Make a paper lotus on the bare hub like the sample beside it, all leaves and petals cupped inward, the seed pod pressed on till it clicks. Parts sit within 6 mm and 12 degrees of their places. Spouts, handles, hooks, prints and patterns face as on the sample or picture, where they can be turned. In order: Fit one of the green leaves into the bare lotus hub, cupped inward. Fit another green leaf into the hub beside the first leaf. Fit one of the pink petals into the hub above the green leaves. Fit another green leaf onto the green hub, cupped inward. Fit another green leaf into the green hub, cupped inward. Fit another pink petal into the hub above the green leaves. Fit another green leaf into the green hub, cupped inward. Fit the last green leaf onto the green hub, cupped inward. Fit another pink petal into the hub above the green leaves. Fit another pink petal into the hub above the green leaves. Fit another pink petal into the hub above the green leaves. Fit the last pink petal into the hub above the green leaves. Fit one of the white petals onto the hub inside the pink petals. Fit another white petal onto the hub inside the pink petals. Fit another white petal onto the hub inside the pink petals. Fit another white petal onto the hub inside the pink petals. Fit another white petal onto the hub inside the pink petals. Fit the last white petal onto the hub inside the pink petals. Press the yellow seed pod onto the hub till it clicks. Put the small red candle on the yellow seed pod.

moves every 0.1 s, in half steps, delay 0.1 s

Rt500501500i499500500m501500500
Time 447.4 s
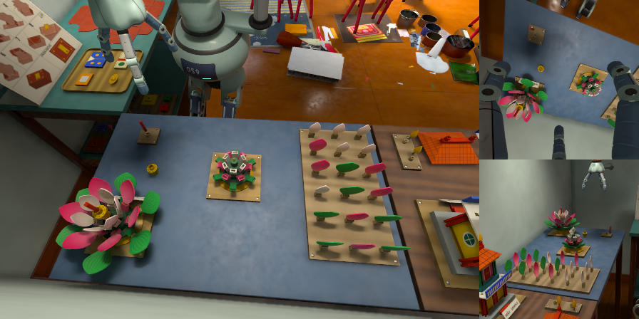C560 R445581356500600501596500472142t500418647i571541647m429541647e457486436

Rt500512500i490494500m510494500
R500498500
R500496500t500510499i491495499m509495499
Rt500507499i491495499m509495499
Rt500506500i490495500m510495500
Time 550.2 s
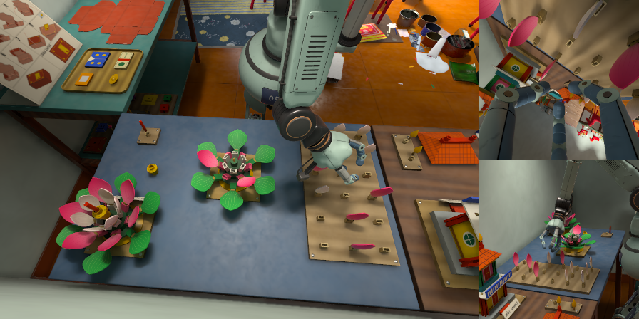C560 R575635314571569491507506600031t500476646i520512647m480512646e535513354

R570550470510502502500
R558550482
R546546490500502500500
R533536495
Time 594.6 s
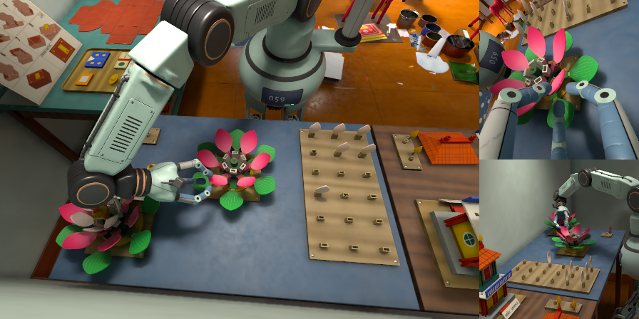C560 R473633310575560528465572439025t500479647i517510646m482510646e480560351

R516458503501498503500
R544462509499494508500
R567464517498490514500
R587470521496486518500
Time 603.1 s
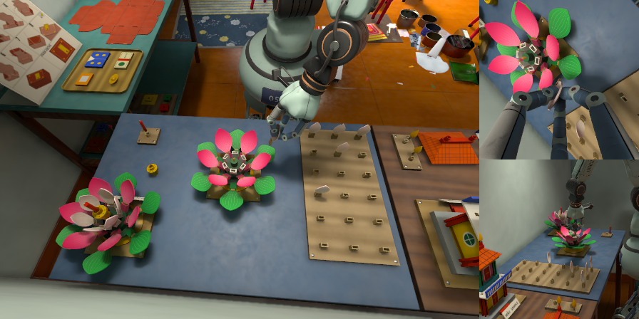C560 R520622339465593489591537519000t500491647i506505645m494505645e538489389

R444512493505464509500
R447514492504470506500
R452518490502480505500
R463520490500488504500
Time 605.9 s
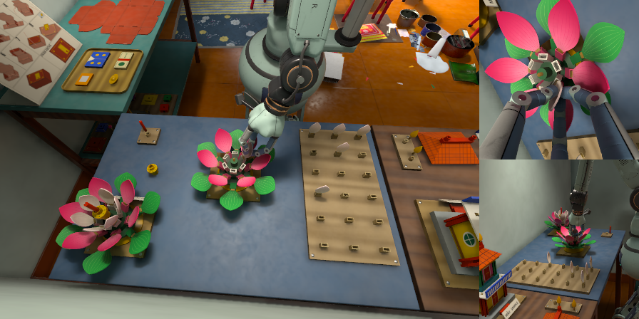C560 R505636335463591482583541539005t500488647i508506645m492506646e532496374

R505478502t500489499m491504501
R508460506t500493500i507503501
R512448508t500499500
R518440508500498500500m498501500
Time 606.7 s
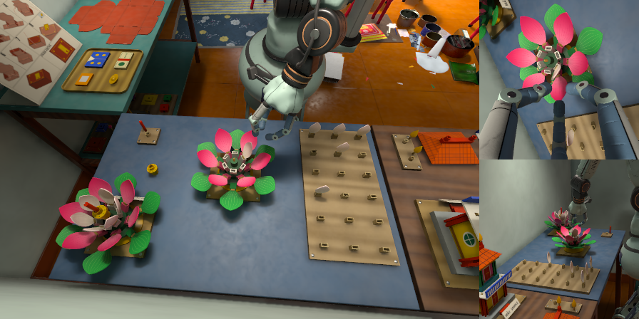C560 R517616339464592484578540548025t500479647i517510647m483510646e537486398

R596480530520468500500
R600494531522466501500
R602506532522466501500
R600516531522466501500
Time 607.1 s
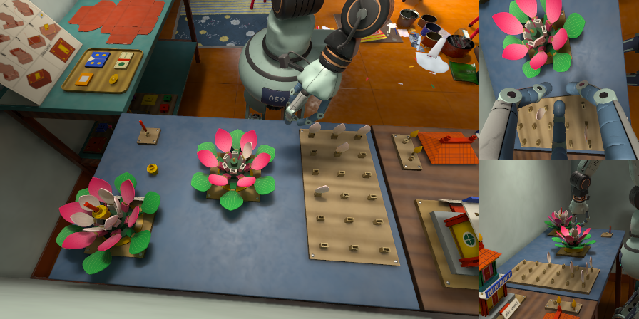C560 R538614346466593488563532571025t500480647i518510647m483510646e540485401

R598520531522466501500
R598528531522466501500
R597534532522466501500
R593538533522468501500
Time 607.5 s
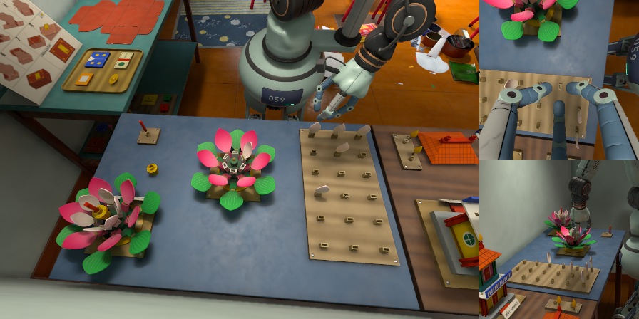C560 R559619353466594494542520588025t500480647i518510647m483510646e549488394

R591544532520468500500
R588550533520466500500
R580554531520468500500
R566560529518472499500
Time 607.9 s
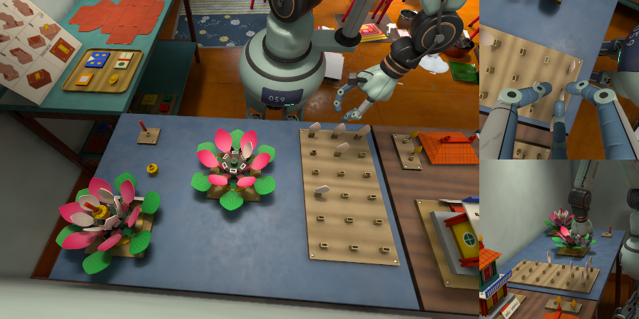C560 R577629360465594500519507598025t500480647i518510647m483510646e564494385

R549564524515478500500
R522562514509486500500
R500564509
R487560505501498498500
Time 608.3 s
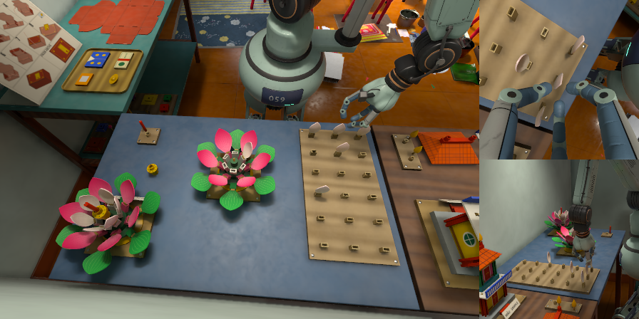C560 R583642364465594503508500600025t500480647i518510647m483510646e576503378

R483554503
R486540502
R489526500
R494514499
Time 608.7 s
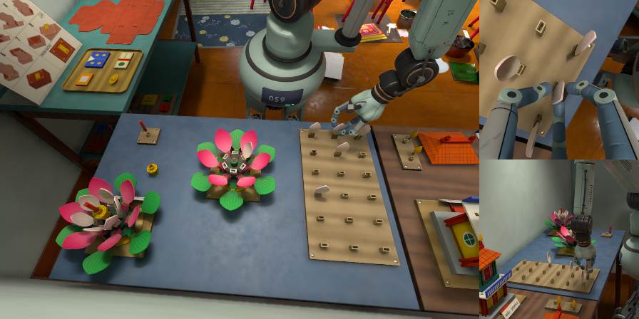C560 R580651365465594503508499600025t500480647i518510647m483510646e580509373

hold
hold
hold
Rt500505500i495497500m504497500
hold
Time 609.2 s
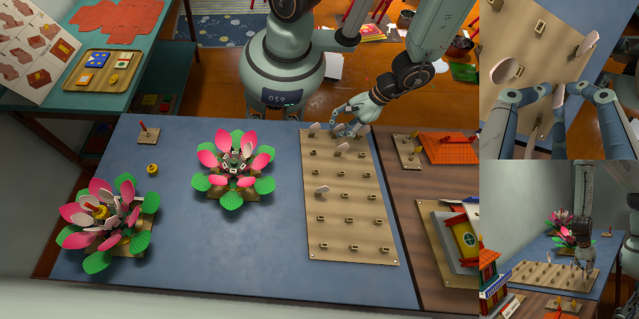C560 R580652365466594503508500600020t500482647i516509647m484509647e580509372

Rt500505500i495497499
Rt500505500i494497499m504498500
Rt500505500i495497500m504498500
Rt500505500i496498500m504498500
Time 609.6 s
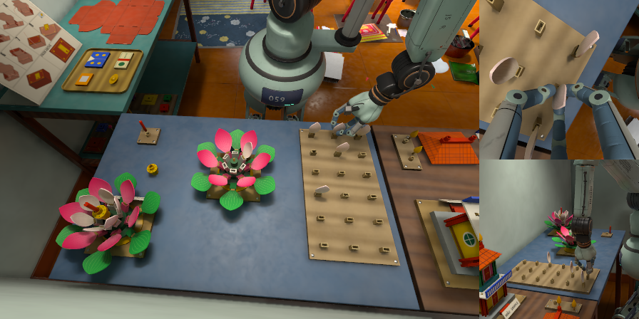C560 R580652365465594503508500600010t500487647i510506647m488507647e580509372

Rt500500499i496497500m505497500
Rt500499500i495497500m505497500
Ri495496500m505496500
Rm505496499
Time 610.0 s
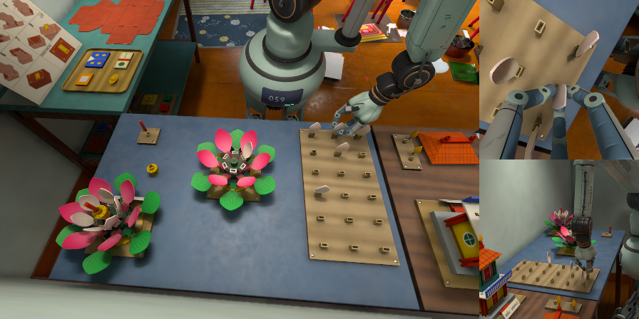C560 R580652365465594503508500600005t500486647i506504648m492505648e580509372

Rt500505498i496497497m504497497
Rt500508496i492495494m508495494
Rt500511495i489494492m511494492
Ri489494492
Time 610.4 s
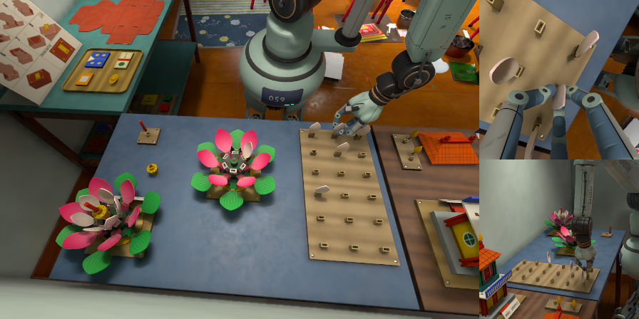C560 R580652365465594503508500600001t500487647i505503647m494504646e580509372

hold
Ri489493493
hold
hold
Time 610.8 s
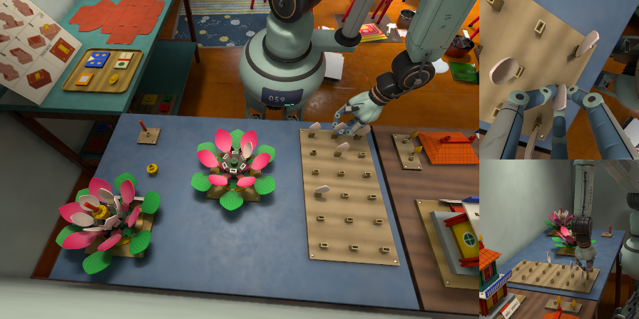C560 R580652365465594503508500600001t500488647i505503646m494504646e580509372

R501498498
hold
R502494501
R502484501
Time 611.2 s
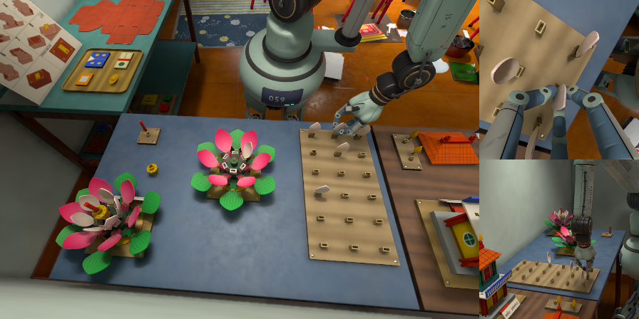C560 R580651365465594503508500600001t500488647i506503647m494504646e580509373

R498470499
R492458499
R476452494502502501500
R460450487502504501500
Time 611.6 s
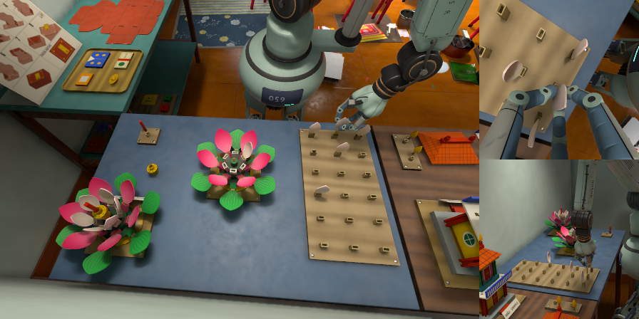C560 R578643364466594503508499600001t500488647i505503647m494504646e573502377

R443446481502510501500
R429440477503520503500
R420438473506528505500
R415440469509534504500
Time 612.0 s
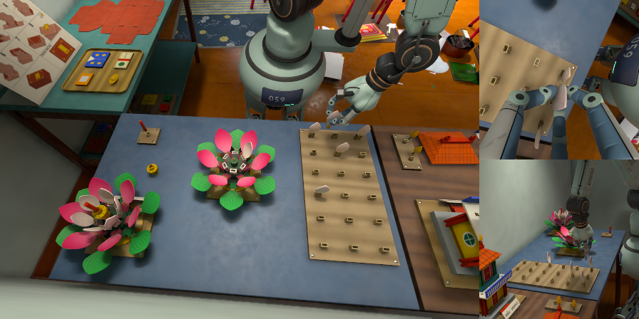C560 R561629359466593512524496597001t500488647i505503647m494504646e558494382

R410444466510536502500
R405446467511538500500
R406450465511536500500
R404456464512536499500
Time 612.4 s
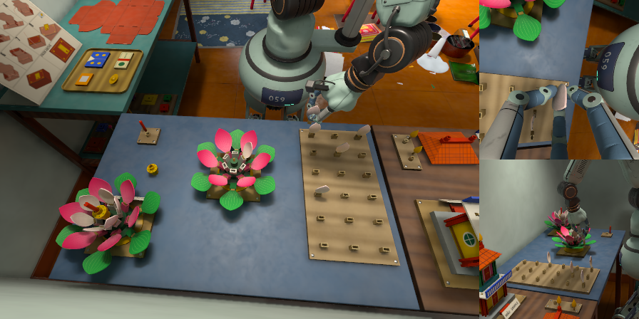C560 R544619353471592527547489588001t500488647i505503647m494504646e545491385

R401462462512536497500
R398468459512536497500
R395474455511536494500
R395484455510534493500
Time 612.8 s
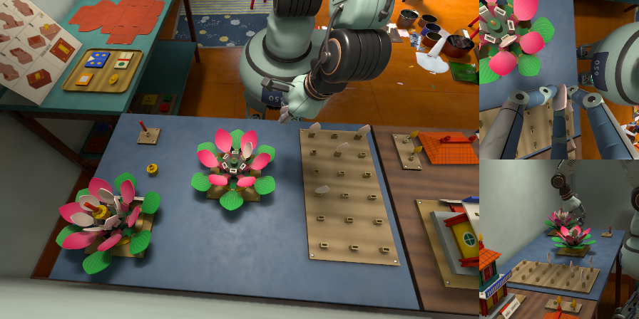C560 R523611345485590541568479570001t500488647i505503647m494504646e535493380

R398494454509534491500
R397504452507534490500
R399516451505532489500
R403528452503528488500
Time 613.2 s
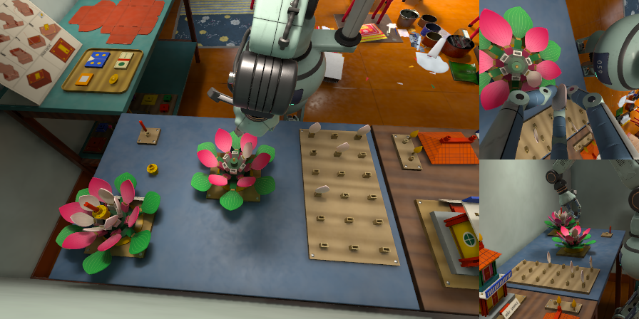C560 R502611335505588547581469549001t500488647i505503647m494504646e522501368

R411540454501522492500
R424548455502512496500
R446550465
R464552473
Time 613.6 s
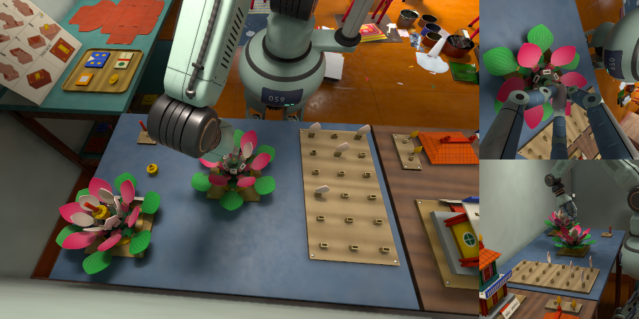C560 R485621325514587548584464540001t500488647i505503647m494504646e510515358

R481542485
R494532495
R503520499
hold
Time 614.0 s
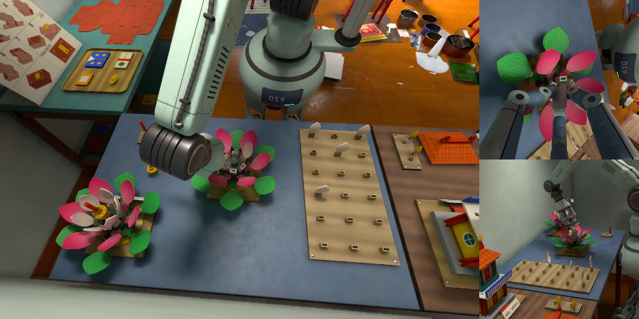C560 R483628323513587548585465540001t500488647i505503647m494504646e507520354

hold
hold
R501506503494504504500
R504510506489506506500
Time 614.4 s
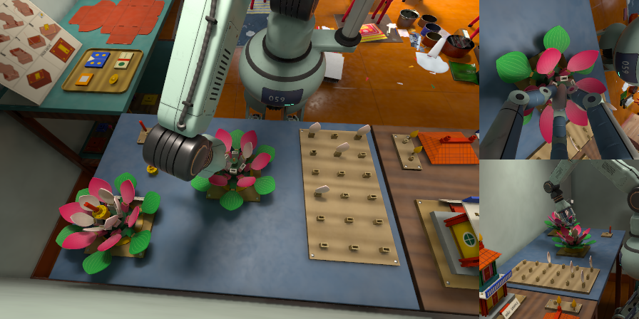C560 R483629324513588546585467540001t500488647i505503647m494504646e508519355

R504512506
R504514502497502501500
R504516500
R504516502
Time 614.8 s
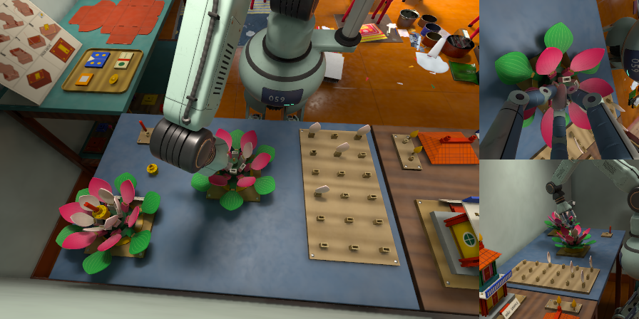C560 R484632324512590543587470539001t500488647i505503647m494504646e508518355

R505516502
R505516502
hold
R500504500
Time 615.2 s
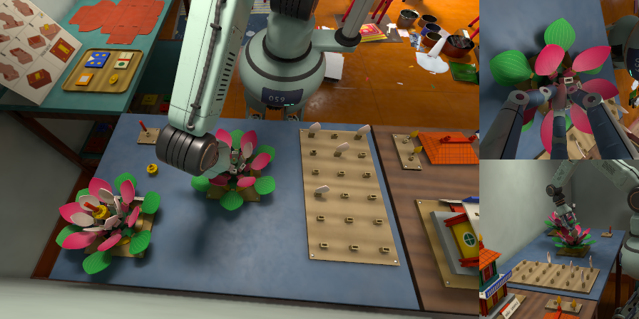C560 R485635325512590543587469539001t500488647i505503647m494504646e508520354

hold
hold
Rt500507497i491495495m508495496
Rt500502499i497498498m503498498
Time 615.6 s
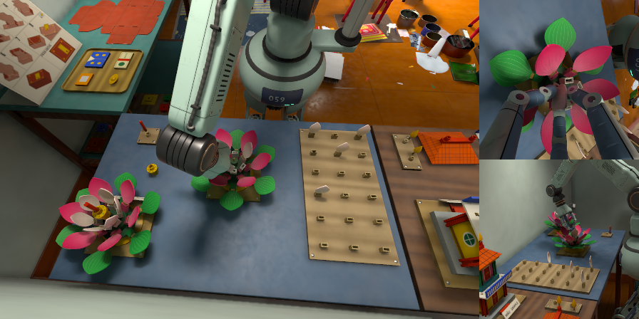C560 R485635325512590542587470539001t500488647i506504647m494504646e508520354

Rt500499500i501500500m499501500
Rt500497500i503501500m497502500
Rt500495500i504502500m496502500
Rt500490500i511506500m490505500
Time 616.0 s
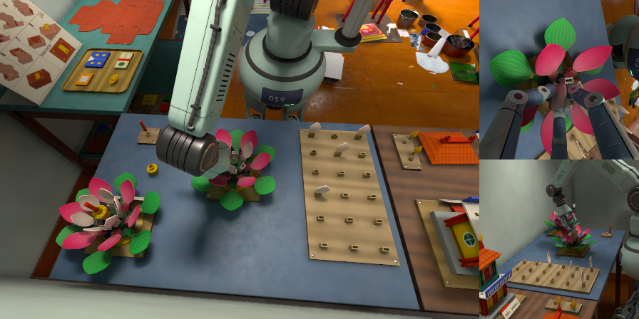C560 R485635325512590542587470539007t500485647i508505647m491506646e508520354

Rt500492500i510506500
Rt500498500
hold
hold
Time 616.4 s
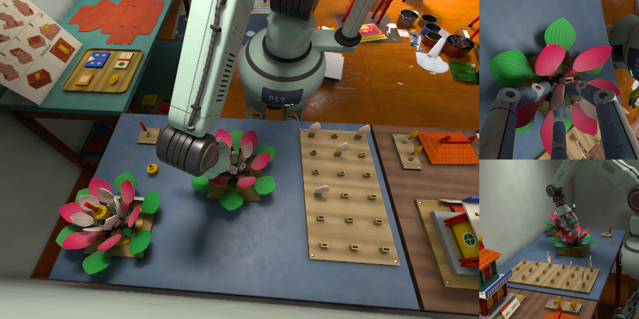C560 R485635325512590542587470539025t500479647i518510647m483510646e508520354

hold
R498500499
R496498498
R498490495
R500480491
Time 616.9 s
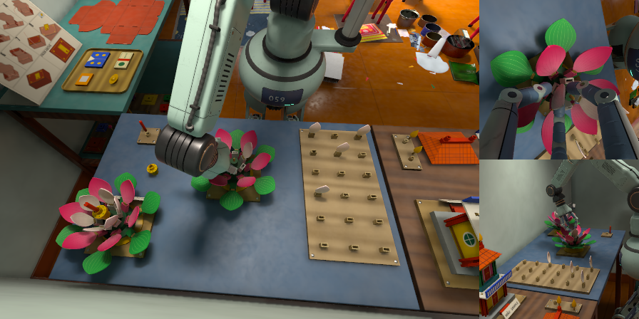C560 R484634324512590542587470539025t500480647i518511647m483510646e508520354

R500464485
R499454482
R505454485
R513460490500498500500
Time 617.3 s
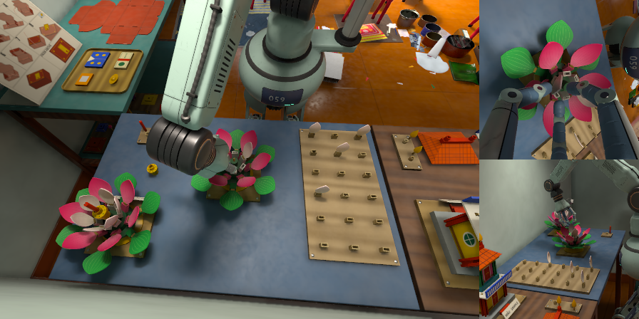C560 R485624321512590542587470540025t500480647i518511647m483510646e509517356

R529468504499494502500
R546478519498488504500
R565488531497480503500
R577492539494474504500
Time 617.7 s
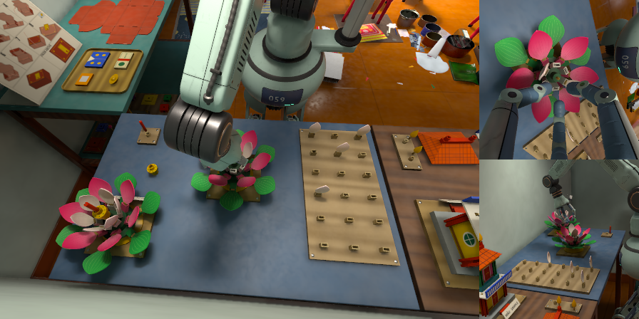C560 R494620324507591542583472548025t500480647i518511647m483510646e517509361

R590498544493468506500
R596502549492464508500
R599508553490464507500
R600510556491464505500
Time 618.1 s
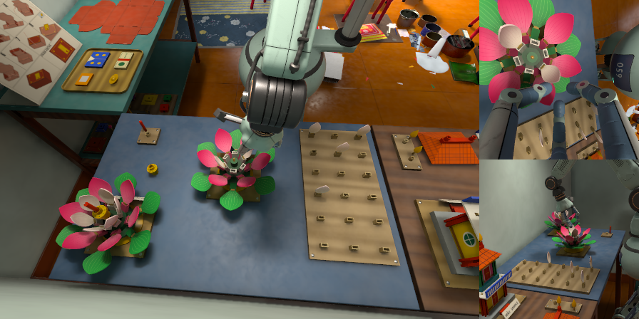C560 R516621336490593534567481571025t500480647i518511647m483510646e530499370

R596514554491464505500
R598516555491462505500
R596518554491464505500
R596522554491464505500
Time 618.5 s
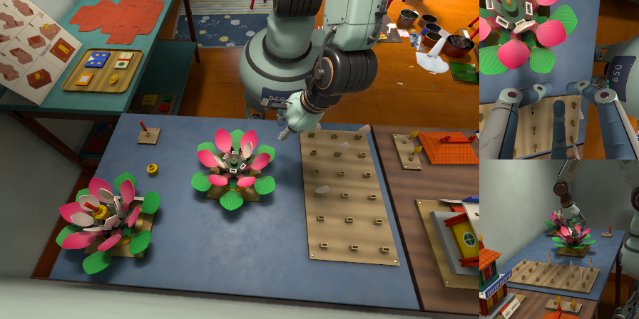C560 R537625347477594523545489588025t500480647i518511647m483510646e541493379

R596526556491464505500
R593528557493464506500
R586532553494466504500
R577536549492468503500
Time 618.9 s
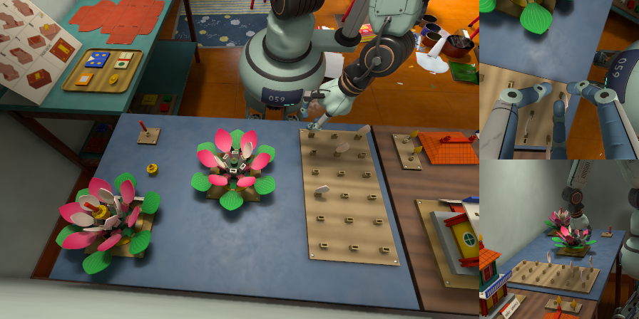C560 R556631359468594510520497598025t500480647i518511647m483510646e552493382

R563540546495474502500
R549544537497482501500
R524548524497490501500
R503552512
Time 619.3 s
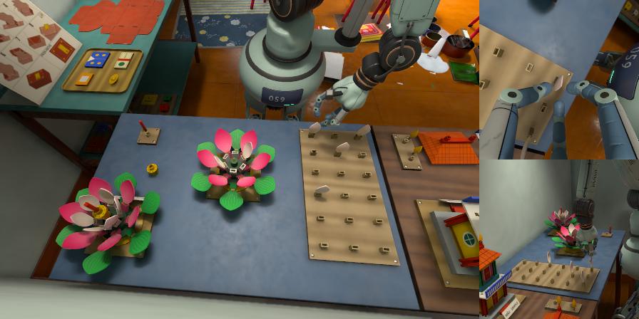C560 R563641366465594503508500600025t500480647i518511647m483510646e564498379

R489554506501498498500
R483552503
R485538500
R488528501
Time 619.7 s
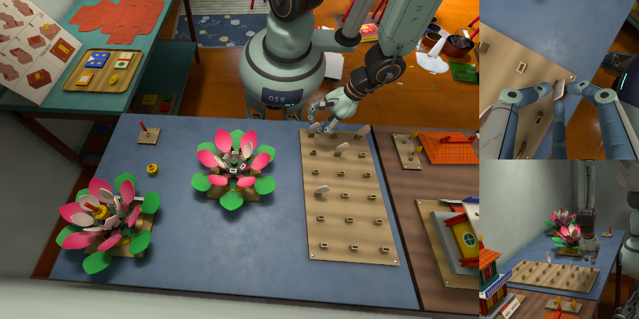C560 R561651366466594504508499600025t500480647i518511647m483510646e569505370

hold
R497504501
hold
hold
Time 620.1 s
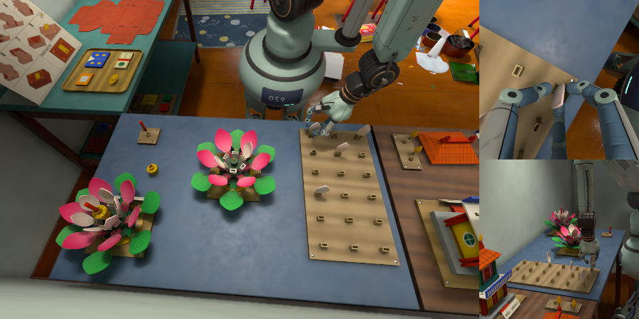C560 R560652366466594503508499600025t500480647i518511647m483510646e570507369

Rt500506500i495497500m504498500
hold
Rt500506500m504498500
R501500498t500506500i495497500m504497500
Rt500506500i495497500m504497500
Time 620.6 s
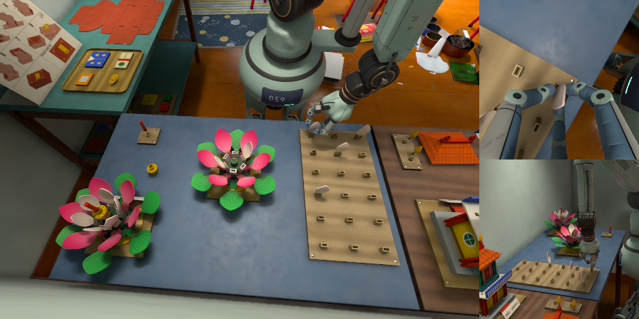C560 R560652366466594503508499600014t500486647i513508647m486508647e570507369

Rt500506500i495497500m504497500
Rt500500499i495497499m505497499
Ri495496499m505497500
Ri495496499m505496499
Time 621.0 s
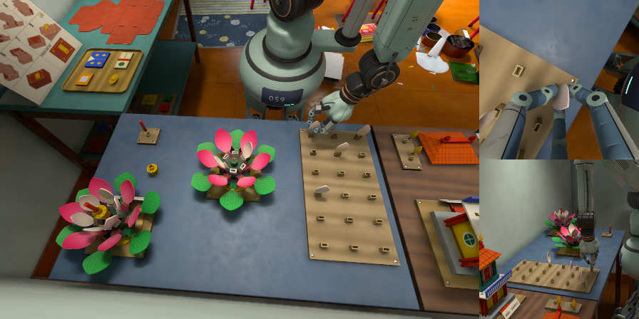C560 R560652366466594503508499600006t500487647i508505647m491506647e570507369

Rm505496499
Rt500504499i497498498m503497498
Rt500508497i493496495m507496495
Rt500511495i489494493m511493493
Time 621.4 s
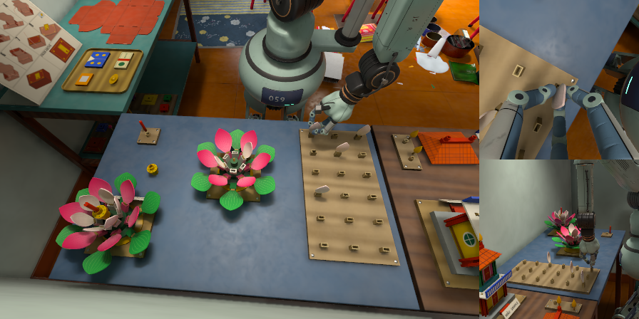C560 R560652366466594503508499600003t500487647i506504647m493505647e570507369

Ri490493493m511493493
Rt500510495i489493493
hold
hold
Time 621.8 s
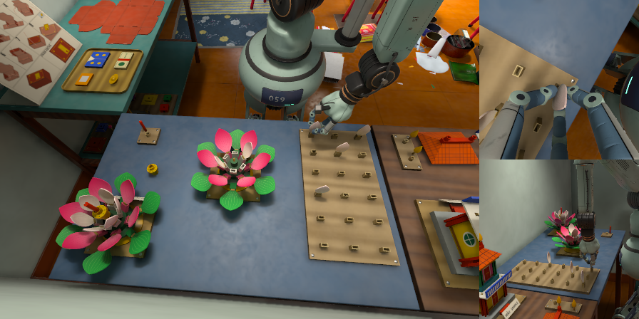C560 R560652366466594503508499600001t500489647i506504646m494504646e570507368

R500498500
hold
hold
R501498498
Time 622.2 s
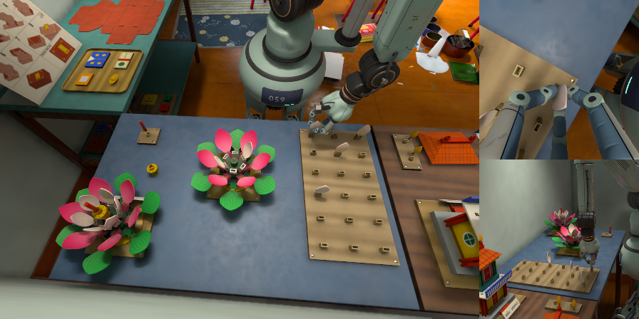C560 R560651366466594503508499600001t500489647i505504646m494504646e570506369

R501488498
R500478500
R497466501500502500500
R495454498500506500500
